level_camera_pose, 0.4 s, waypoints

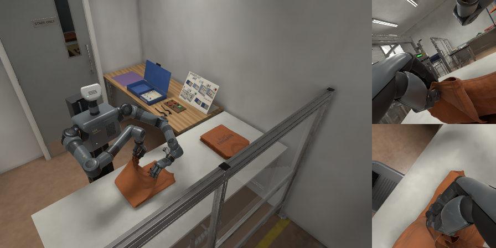R -331 1233 1244, -51 79 -34, 58 61 55, 0, tips 16 39 124, 24 51 125, 6 51 125, -13 47 121. L -180 1232 1075, -48 76 -43, 41 63 66, 0, tips 18 -44 121, 25 -61 126, 6 -59 125, -13 -53 121. Base. Camera 2195, 1 60 80, 100 -2 0
R417808561449579466558561555000t500500500i500500500m500500500r500500500 L455808519452576457541563566000t500500500i500500500m500500500r500500500 B500500500

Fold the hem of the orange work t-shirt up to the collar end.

R423814566447575460556566551000t506536482i498477488m500487493 L461814524446569453537570561000t503475487i498522491m500513494r500501500
